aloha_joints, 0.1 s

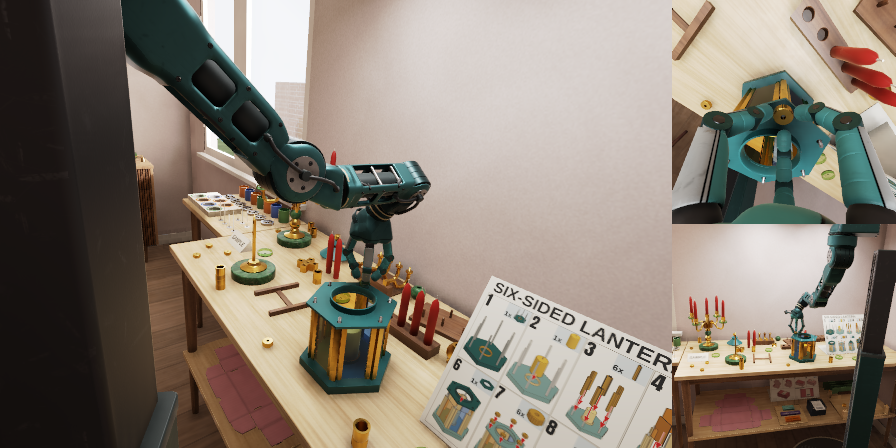R joints 65 39 51 38 -102 76, 342 -413 180, -1 -1 -100, -72 -69 1, 29, tips 0 -24 152, 19 11 151, -20 11 152. Torso joints 832. Base. Camera -343 -199 544, 93 -18 -33, -16 -98 9
[1.135, 0.687, 0.893, 0.659, -1.780, 1.319, 0.20, 0.000, -0.024, 0.152, 0.019, 0.011, 0.151, -0.020, 0.011, 0.152, 0.832, 0.000, 0.000, 0.000]

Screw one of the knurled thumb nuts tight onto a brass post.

[1.089, 0.819, 0.640, 0.480, -1.910, 0.860, 0.21, 0.000, -0.024, 0.153, 0.021, 0.012, 0.153, -0.021, 0.012, 0.153, 0.832, 0.000, 0.000, 0.000]
